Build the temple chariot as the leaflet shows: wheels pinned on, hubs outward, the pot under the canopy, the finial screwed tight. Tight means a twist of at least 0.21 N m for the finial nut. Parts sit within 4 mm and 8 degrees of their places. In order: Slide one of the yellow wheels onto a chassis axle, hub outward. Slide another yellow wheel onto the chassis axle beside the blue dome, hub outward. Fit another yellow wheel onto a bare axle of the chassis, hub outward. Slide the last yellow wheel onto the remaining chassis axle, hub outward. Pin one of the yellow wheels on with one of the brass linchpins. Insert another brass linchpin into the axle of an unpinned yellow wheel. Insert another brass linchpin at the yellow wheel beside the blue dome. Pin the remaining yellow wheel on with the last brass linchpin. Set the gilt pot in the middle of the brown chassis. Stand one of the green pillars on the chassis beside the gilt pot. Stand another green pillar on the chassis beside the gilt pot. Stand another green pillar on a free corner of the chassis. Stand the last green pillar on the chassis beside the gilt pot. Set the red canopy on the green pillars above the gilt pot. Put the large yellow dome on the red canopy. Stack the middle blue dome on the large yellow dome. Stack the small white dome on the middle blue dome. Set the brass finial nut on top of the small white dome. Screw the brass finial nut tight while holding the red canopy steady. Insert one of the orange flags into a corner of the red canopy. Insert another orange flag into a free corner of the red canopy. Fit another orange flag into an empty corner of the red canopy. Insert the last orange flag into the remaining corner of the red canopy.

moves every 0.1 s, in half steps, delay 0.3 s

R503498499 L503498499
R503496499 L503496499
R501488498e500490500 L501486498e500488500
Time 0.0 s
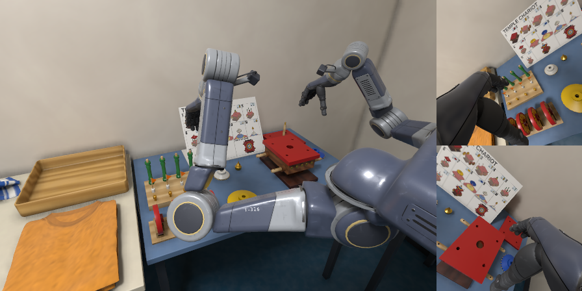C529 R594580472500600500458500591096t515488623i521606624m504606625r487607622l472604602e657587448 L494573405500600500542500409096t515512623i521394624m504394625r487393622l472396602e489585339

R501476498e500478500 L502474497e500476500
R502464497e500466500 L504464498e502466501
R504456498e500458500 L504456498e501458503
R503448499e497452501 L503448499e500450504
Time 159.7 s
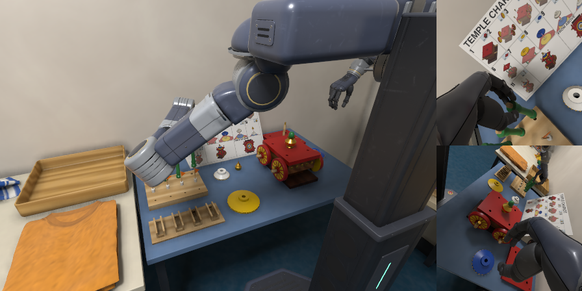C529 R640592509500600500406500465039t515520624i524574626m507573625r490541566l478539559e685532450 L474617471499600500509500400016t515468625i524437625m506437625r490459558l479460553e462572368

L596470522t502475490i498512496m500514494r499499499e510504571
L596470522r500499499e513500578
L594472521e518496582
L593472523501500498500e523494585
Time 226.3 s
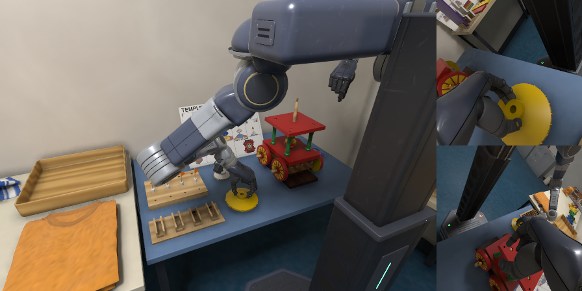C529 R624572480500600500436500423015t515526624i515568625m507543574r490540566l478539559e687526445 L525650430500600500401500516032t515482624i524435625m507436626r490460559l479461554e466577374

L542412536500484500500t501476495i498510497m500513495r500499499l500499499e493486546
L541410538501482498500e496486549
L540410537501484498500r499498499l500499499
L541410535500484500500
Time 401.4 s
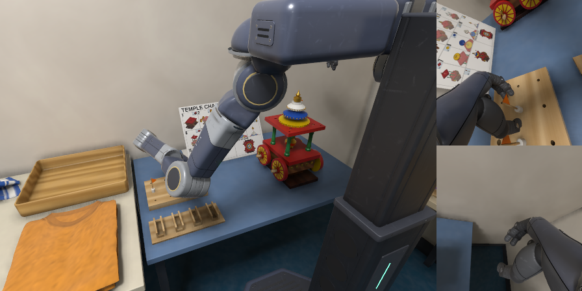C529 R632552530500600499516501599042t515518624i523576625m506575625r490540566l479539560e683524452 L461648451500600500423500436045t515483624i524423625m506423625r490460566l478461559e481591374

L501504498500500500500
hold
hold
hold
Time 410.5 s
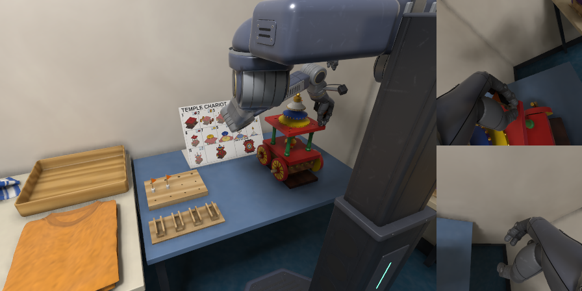C529 R633552530500600499516501599042t515518624i523576625m506575625r490540566l479539560e683524452 L607596473499600500421499438004t516465624i524448625m505445625r490457556l478458551e517572435

Lt500497499i499502499m500502499
Lt500501500i500499500m500499500
Lt500502500i500498500m499498500
Lt500503500i500497500m500497500
Lt500504500i500496500m500496500
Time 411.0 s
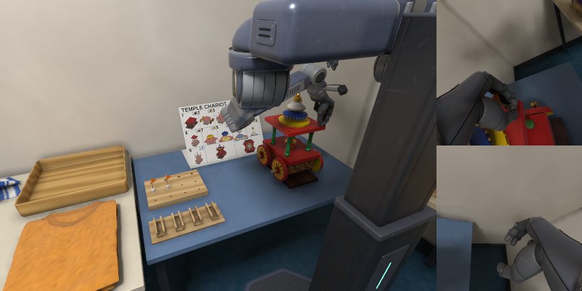C529 R632552530500600499516501599042t515518624i523576625m506575625r490540566l479539560e683524452 L607596473499600500421499438005t516466624i524447625m506445625r490457556l478458551e517572435

Lt500512500i502481500m500486500r500502504l500502504
Lt500515500i500475499m501482500r500501503l500501503
Lt499511500i499477499r500502507l501502506
Li499492500r500501504
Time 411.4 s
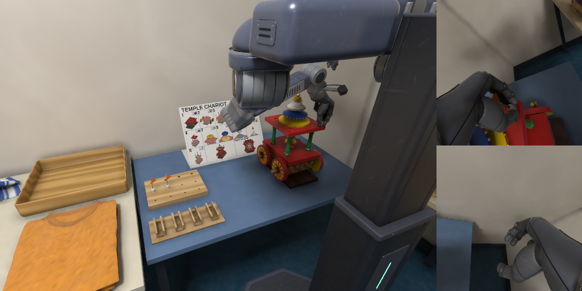C529 R633552530500600499517501599042t515518624i523576625m506575625r490540566l479539560e683524452 L607597473499600500421499438011t516469624i524445625m505441625r490457556l478458551e517572435

Li500501501l500500503
Li500504501r500500502l500500502
L499496497r500500502l500500502
L499486497r500500502
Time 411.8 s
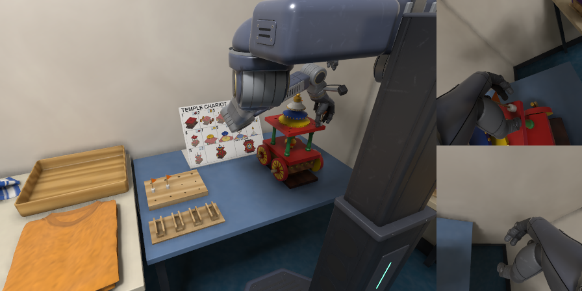C529 R633552530500600499516501599042t515518624i523576625m506575625r490540566l479539560e683524452 L607597473499600500421499438046t515482624i524420624m506424625r490460562l479460556e517572435

L499470497r500500502
L497454496
L499442497l501501501
L499436497e506464523
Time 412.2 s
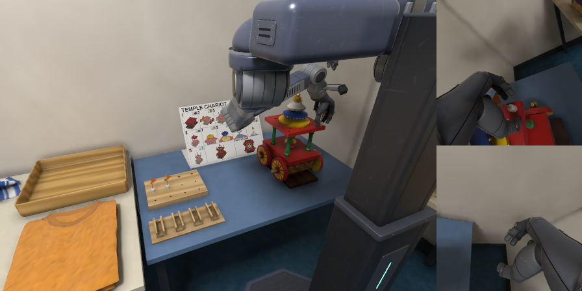C529 R632552530500600499516501599042t515518624i523576625m506575625r490540566l479539560e683524452 L607595473499600500421499438044t515483624i524423625m506424625r490460564l478460559e517572435

L499438497e506462523
L499448497
L499462497
L497480496
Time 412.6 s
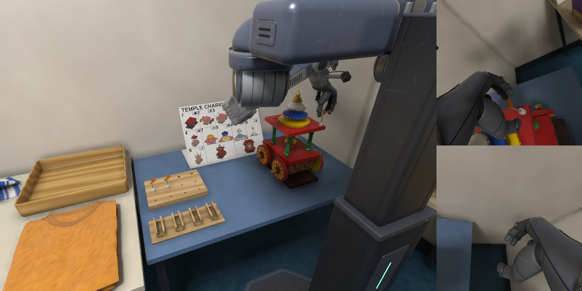C529 R633552530500600499516501599042t515518624i523576625m506575625r490540566l479539560e683524452 L607584473499600500421499438044t515483624i524424625m506424625r490460566l479461560e518566439

hold
hold
L499500497
hold
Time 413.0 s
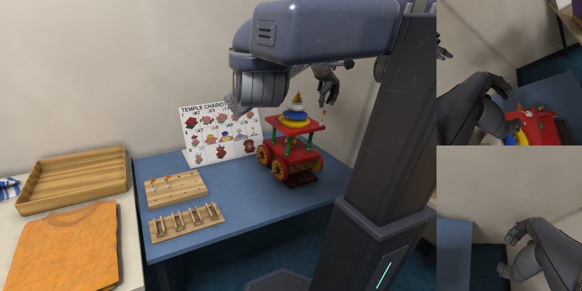C529 R633552530500600499516501599042t515518624i523576625m506575625r490540566l479539560e683524452 L607576473499600500421499438044t515483624i524424625m506424625r490460566l479461560e520561442

hold
hold
L497500496
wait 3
L479482492
L457466488
L431460486
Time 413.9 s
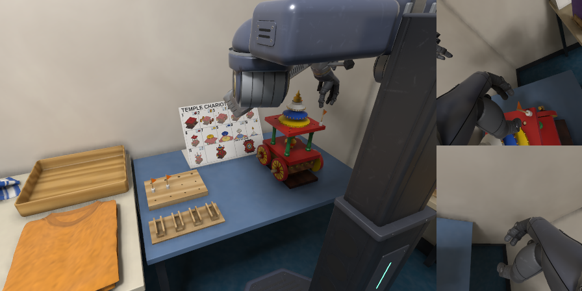C529 R632552530500600499516501599042t515518624i523576625m506575625r490540566l479539560e683524452 L607576473499600500421499438044t515483624i524424625m506424625r490460566l479461560e520561442

L413462482500498500500
L405464480e435502486
L402466481e435500484
L401478480500500500500e434510475
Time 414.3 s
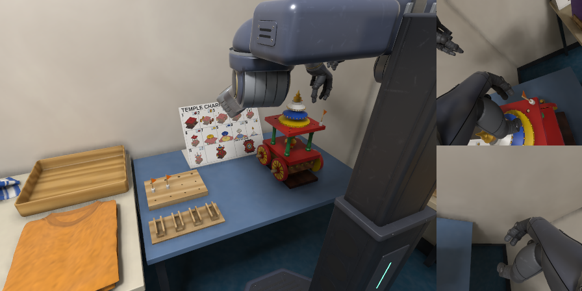C529 R633552530500600499516501599042t515518624i523576625m506575625r490540566l479539560e683524452 L596569471499600501422500438044t515483624i524424625m506423625r490460566l479461560e514561441

L399494479
L401516480
L405536480
L409546482
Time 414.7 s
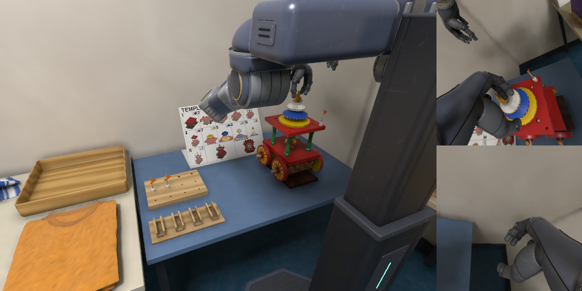C529 R632552530500600499516501599042t515518624i523576625m506575625r490540566l479539560e683524452 L577564468500600501422500437044t515483624i524424625m506424625r490460566l479461560e500563437

L409550482497498501500
L409550482
L411550481e472546411
L411550481500500500500e481542411
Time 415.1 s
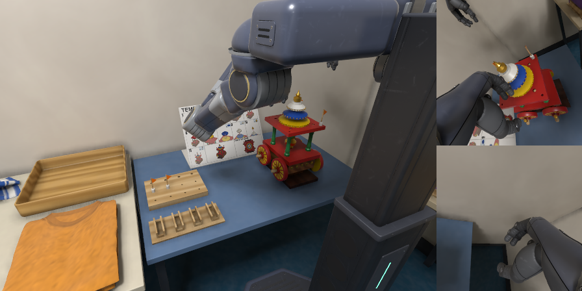C529 R632552530500600499516501599042t515518624i523576625m506575625r490540566l479539560e683524452 L554572464500600501422500437044t515483624i524424625m506424625r490460566l479461560e487573423

L409550482
L409550482
L410550483
L410550483
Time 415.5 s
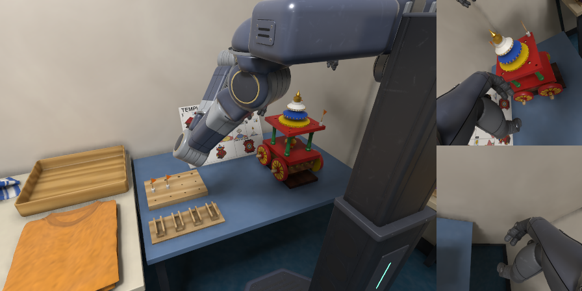C529 R632552530500600499516501599042t515518624i523576625m506575625r490540566l479539560e683524452 L534583460500600500423500437044t515483624i524424625m506424625r490460566l479461560e481584403

L410548483
L410548483499498502500
L410550483
L410550483e502504463
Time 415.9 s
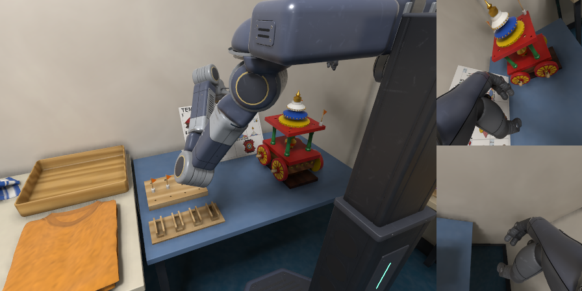C529 R632552530500600499516501599042t515518624i523576625m506575625r490540566l479539560e683524452 L514594457500600500423500437044t515483624i524424625m506424625r490460566l479461560e484592386

L410550483e497500470
L409550482e495498478
L410548483500498500500e490496484
L410548483e484492488
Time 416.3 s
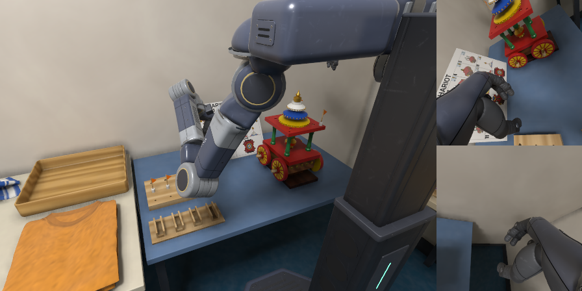C529 R632552530500600499516501599042t515518624i523576625m506575625r490540566l479539560e683524452 L494605454500600500423500436044t515483624i524424625m506424625r490460566l479461560e486594377

L410550483e479488492
L410550483
L410548483
L415546483
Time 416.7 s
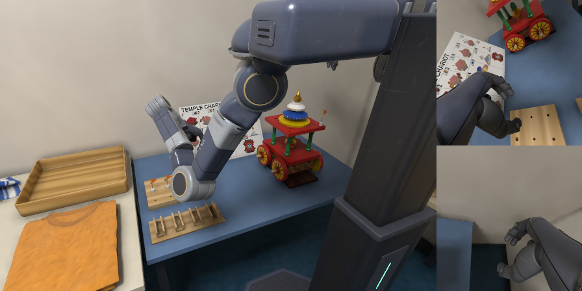C529 R632552530500600499516501599042t515518624i523576625m506575625r490540566l479539560e683524452 L474617450501600500424500435044t515483624i524424625m506424625r490460566l479461560e484593373

L421544484502498501500
L437534487
L457522492
L480510495
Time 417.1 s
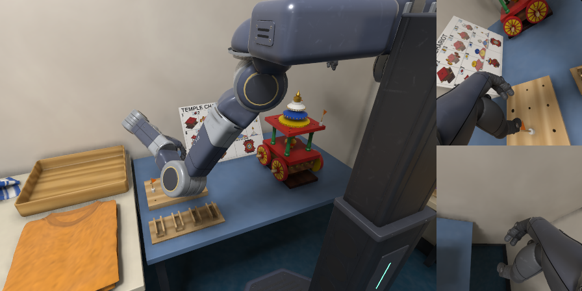C529 R632552530500600499516501599042t515518624i523576625m506575625r490540566l479539560e683524452 L455628447501600500424501435044t515483624i524424625m506424625r490460566l479461560e478589373

hold
hold
hold
hold
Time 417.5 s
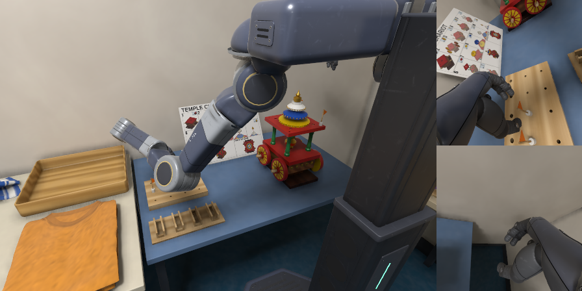C529 R632552530500600499516501599042t515518624i523576625m506575625r490540566l479539560e683524452 L447632446501600500424501435044t515483624i524424625m506424625r490460566l479461560e475586375

hold
L500500500
hold
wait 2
L501520498500502500500
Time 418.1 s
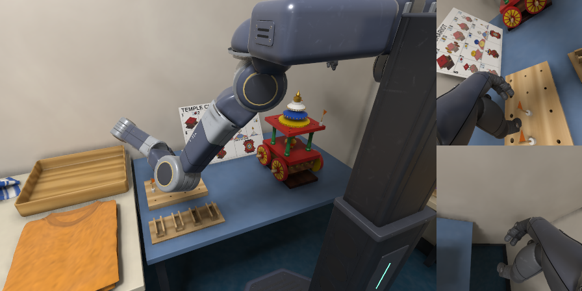C529 R632552530500600499516501599042t515518624i523576625m506575625r490540566l479539560e683524452 L447632446500600500424500435044t515483624i524424625m506424625r490460566l479461560e475586375

L501542498500504500500
L502554496
L501556498
L501554498
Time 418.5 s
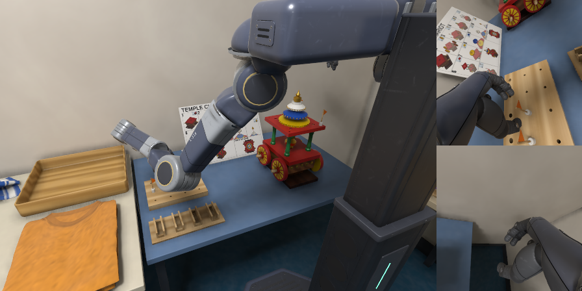C529 R632552530500600499516501599042t515518624i523576625m506575625r490540566l479539560e683524452 L447634446500600501424500435044t515483624i524424625m506424625r490460566l479461560e475587375

L501548498e498498508
L501540498
L499528497
L501514498
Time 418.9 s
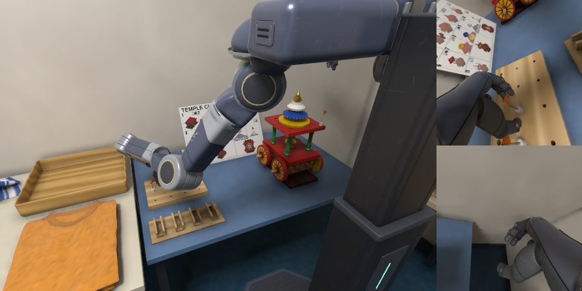C529 R632552530500600499516501599042t515518624i523576625m506575625r490540566l479539560e683524452 L447648446501600500423501436044t515483624i524424625m506424625r490460566l479461560e476587377

hold
hold
hold
Lt500496501i500505500m500505500
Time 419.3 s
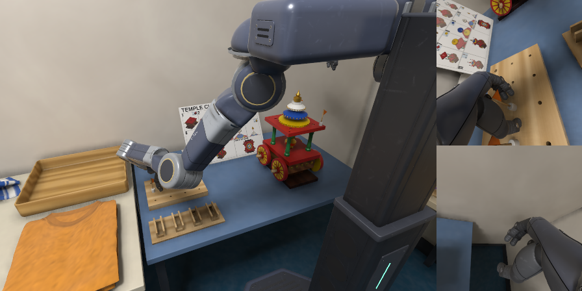C529 R632552530500600499516501599042t515518624i523576625m506575625r490540566l479539560e683524452 L447653446500600500423501436044t515483624i524424625m506424625r490460566l479461560e476587378

L501500498
Lt500496500i500505500m500505500
Lt500495500i500505500m500505500
Lt500495500i500505500m500505500
Lt500496500i500505500m500505500
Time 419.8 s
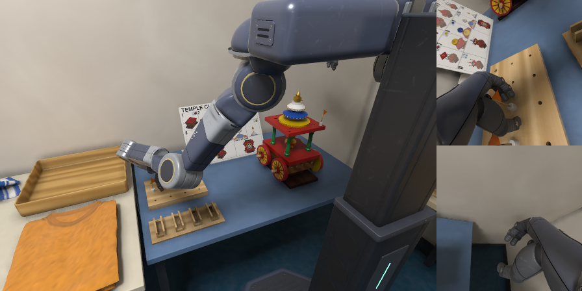C529 R632552530500600499516501599042t515518624i523576625m506575625r490540566l479539560e683524452 L447653446500600500423500436038t515480625i524427625m506427625r490460566l479461560e476587378

Lt500495500i500505500m500505500
Lt500495500i500505500m500505500
Lt500495500i500505500m500505500
Lt500495500i500505500m500505500
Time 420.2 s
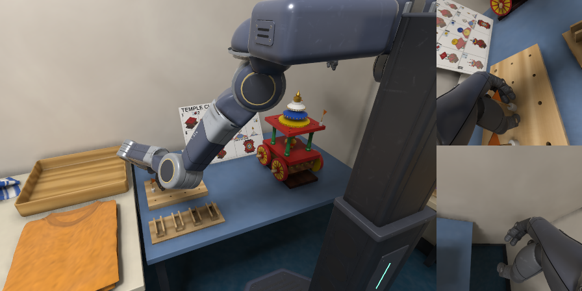C529 R632552530500600499516501599042t515518624i523576625m506575625r490540566l479539560e683524452 L447653446500600500423500436026t515475625i524434625m506434625r490460566l479461560e476587378

Lt500495500i500505500m500505500
Lt500495500i500506500m500505500
Lt500495500i500506500m500505500
Lt500497500i500506500m500505500
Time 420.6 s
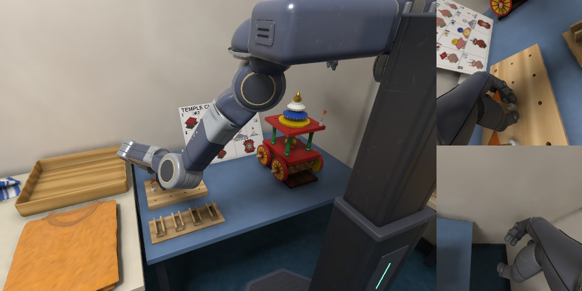C529 R632552530500600499516501599042t515518624i523576625m506575625r490540566l479539560e683524452 L447653446500600500423500436014t515469625i524440626m506440625r490460566l479461560e476587378

Lt500496499i499502499m500501499
Lt501489496i499504498m500504497r500500498l500499498
Lt502482494i498506497m500506496r500500497l501500497
Lt502482493i498508496m500508496l501500497
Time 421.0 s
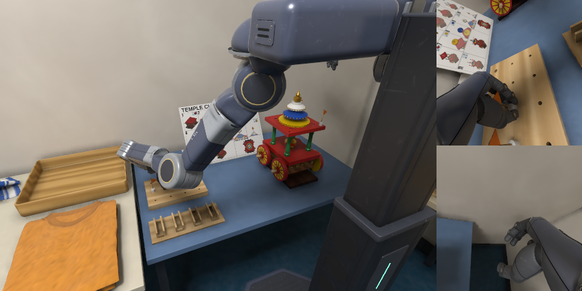C529 R632552530500600499516501599042t515518624i523576625m506575625r490540566l479539560e683524452 L447653446500600500423500436007t515467625i524445626m506444626r490460566l479461560e476587378

L501486498i498509497r500500497l501500497
L503462499m499509496r500500497
L520450501l500500498
L549448504t501483494r500500497l500500498
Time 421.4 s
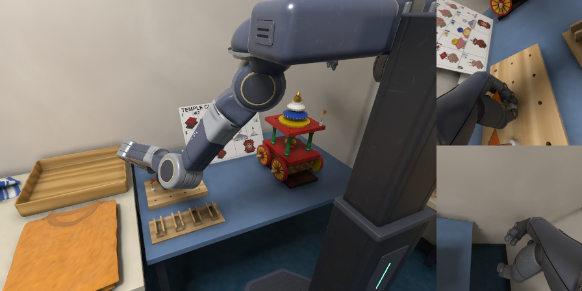C529 R632552530500600499516501599042t515518624i523576625m506575625r490540566l479539560e683524452 L447653446500600500423500436005t516464624i524445625m506444625r490460563l479461557e476587378

L575452506
L590454508r500499497l500499498
L593454510e541524484
L595452511
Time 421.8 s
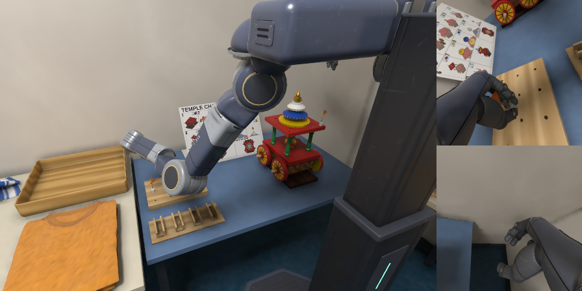C529 R632552530500600499516501599042t515518624i523576625m506575625r490540566l479539560e683524452 L454642447500600501423500436004t516464624i524446626m505444625r490460560l479461554e479590375

L596454509r500499499l500499499
L594454508
L594454508
L596454509r499499499l500499499
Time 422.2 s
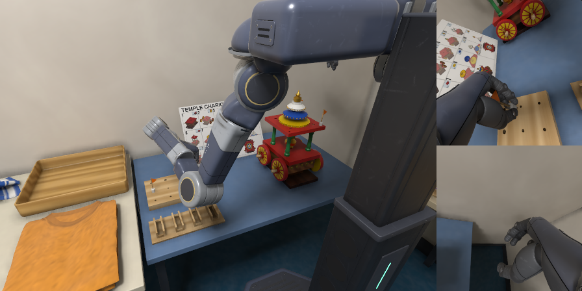C529 R632552530500600499517501599042t515518624i523576625m506575625r490540566l479539560e683524452 L475632449500600500423500436004t515463624i524446626m505444625r490459557l479460552e489596371

L595454511
L593454510e507504508
L594454508e499500511
L592452507500500500500e496498518
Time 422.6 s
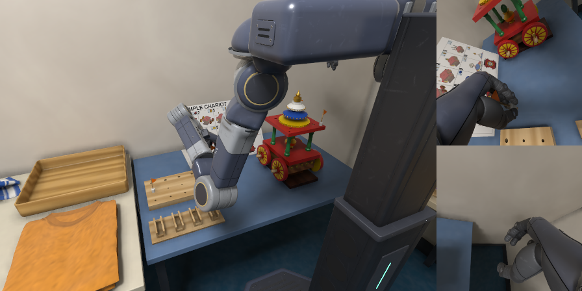C529 R632552530500600499517501599042t515518624i523576625m506575625r490540566l479539560e683524452 L496622452500600500423500436004t515463624i524446626m505444625r490458557l478458551e498599372

L592452507
L594454508
L593454510
L593454510
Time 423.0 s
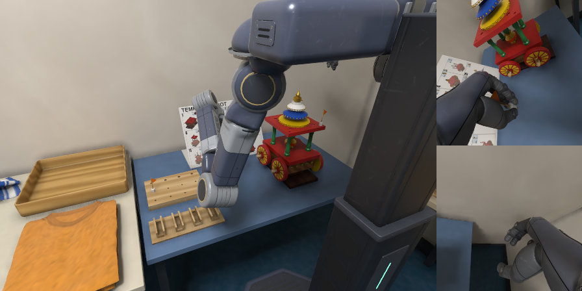C529 R632552530500600499516501599042t515518624i523576625m506575625r490540566l479539560e683524452 L517612454499600500423500436004t515463624i524446626m505444625r490458556l478458551e500600374

L593454510
L594452508
L592452507
L594454508
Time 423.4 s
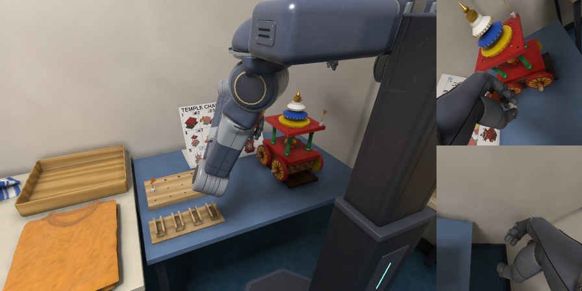C529 R632552530500600499517501599042t515518624i523576625m506575625r490540566l479539560e683524452 L535603456499600500423499436004t515463624i524446626m505444625r490458556l478458551e495598384

L591456509
L586460506
L565480503e519472556
L535512501t501485495i497509496r500499499
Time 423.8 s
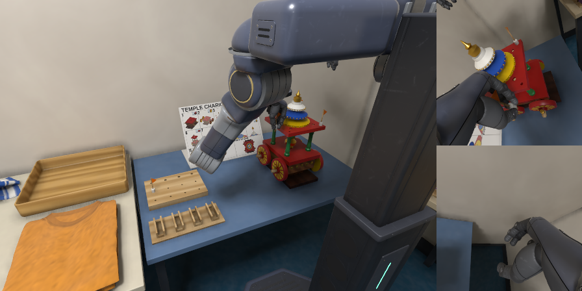C529 R632552530500600499517501599042t515518624i523576625m506575625r490540566l479539560e683524452 L559591459499600500423499436004t515463624i524446626m505444625r490458556l478458551e493591404

L512522499
L502512496
hold
L499500497
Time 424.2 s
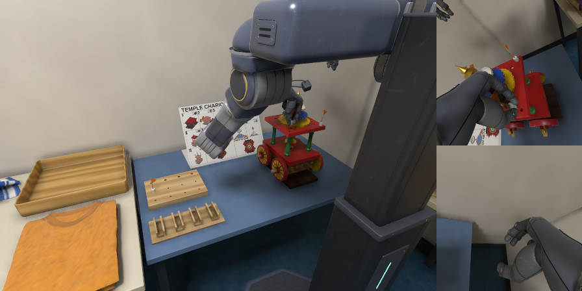C529 R633552530500600499517501599042t515518624i523576625m506575625r490540566l479539560e683524452 L571590460499600500423499436004t515464624i524446625m505444625r490457556l478458551e497585416

hold
L499502497
L500504496503504499500
L500506496504506500500
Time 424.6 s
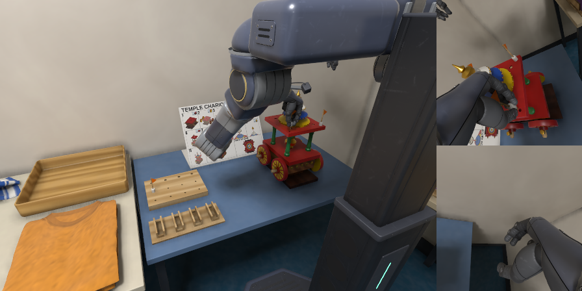C529 R632552530500600499516501599042t515518624i523576625m506575625r490540566l479539560e683524452 L571591460500600500423500436004t515464624i523446625m505444625r490457556l478458551e497586415

L498508495506504501500
L499508497504502500500
L499506497
L499506497
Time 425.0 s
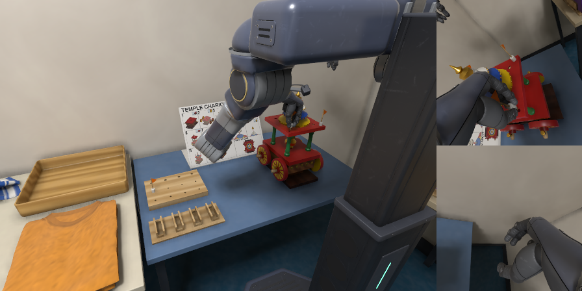C529 R633552530500600499517501599042t515518624i523576625m506575625r490540566l479539560e683524452 L572592460500600502422501438004t515464624i523446625m505444625r490457556l478458551e497587413

L499506497
L497506496
L499498497
L499498497
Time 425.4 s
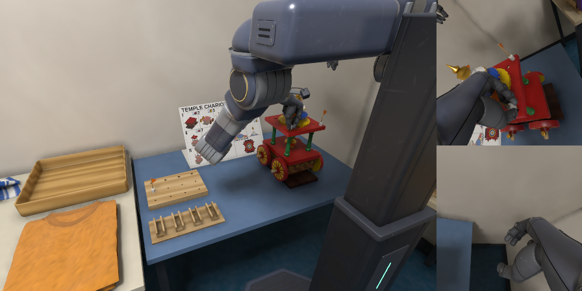C529 R633552530500600499516501599042t515518624i523576625m506575625r490540566l479539560e683524452 L572593460500600503421502438004t515464624i523446625m505444625r490457556l478458551e497588412

hold
hold
hold
Lt500484495i498508497
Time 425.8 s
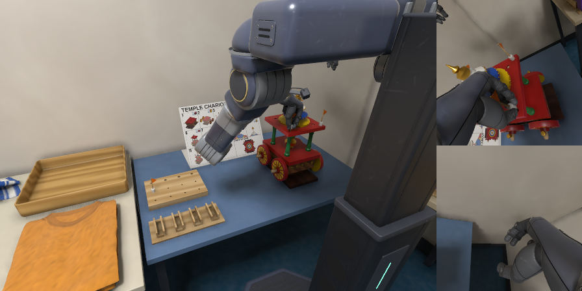C529 R633552530500600499516501599042t515518624i523576625m506575625r490540566l479539560e683524452 L572593460500600503421502438004t515464624i523446625m505444625r490457556l478458551e497588411

hold
hold
L497496496
hold
L497496496500502500500
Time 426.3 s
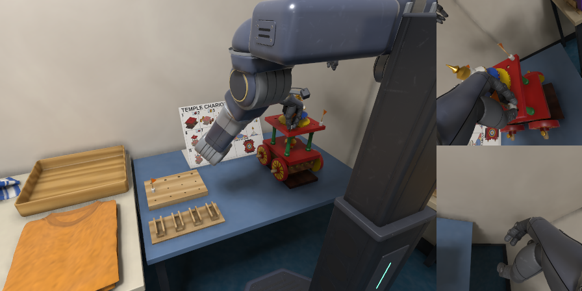C529 R632552530500600499516501599042t515518624i523576625m506575625r490540566l479539560e683524452 L572593460500600503421502438004t515464624i523446625m505444625r490457556l478458551e497588411

L497498496
L497502496
L497504496
L499504497
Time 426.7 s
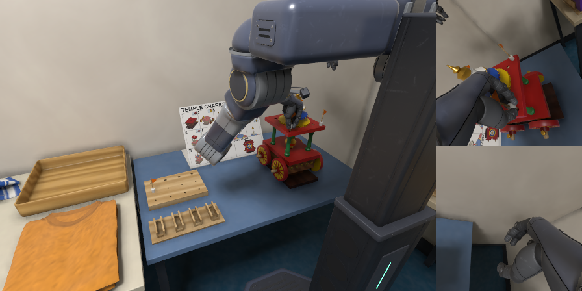C529 R633552530500600499516501599042t515518624i523576625m506575625r490540566l479539560e683524452 L571593460500600503421502439004t515464624i523446625m505444625r490457556l478458551e497588412

L499504497
L499504497
L499504497
L499504497
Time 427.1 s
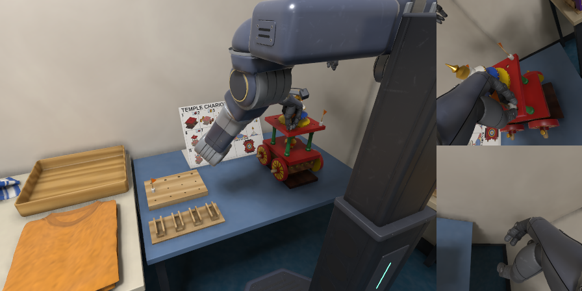C529 R632552530500600499516501599042t515518624i523576625m506575625r490540566l479539560e683524452 L571594460500600503421502439004t515464624i523446625m505444625r490457556l478458551e497589411

L499504497
L499506497
L499508497
L499510497
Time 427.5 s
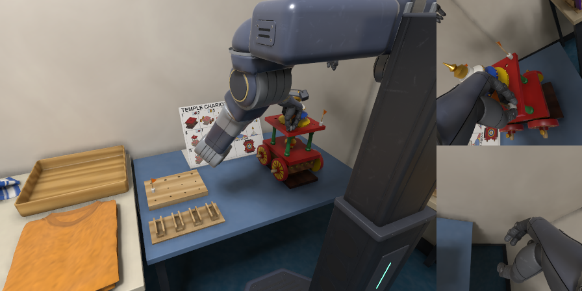C529 R633552530500600499516501599042t515518624i523576625m506575625r490540566l479539560e683524452 L571595460500600503421502439004t515464624i523446625m505444625r490457556l478458551e497589410

L499508497
L499500497
hold
L499500497
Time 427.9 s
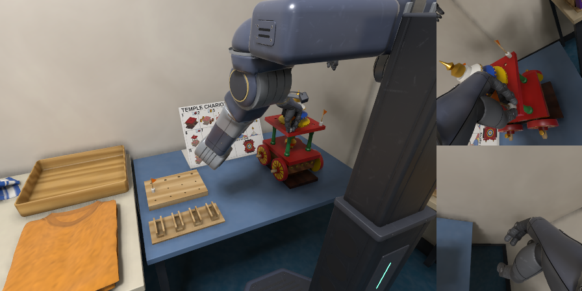C529 R632552530500600499516501599042t515518624i523576625m506575625r490540566l479539560e683524452 L571596460500600503421502439004t515464624i523446625m505444625r490457556l478458551e497590409

hold
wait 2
L497502496503500499500
L497504496503498499500
hold
